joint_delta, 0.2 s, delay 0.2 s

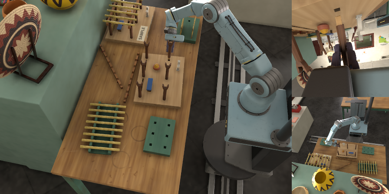R joints 41 60 4 75 1 111 -3, 537 -228 106, -5 86 -50, -100 -5 0, 15. Torso joints 508. Base. Camera 459 825 1294, 10 -52 -85, -98 -19 0

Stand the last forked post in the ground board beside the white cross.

R499516502490490499491485 B500500500
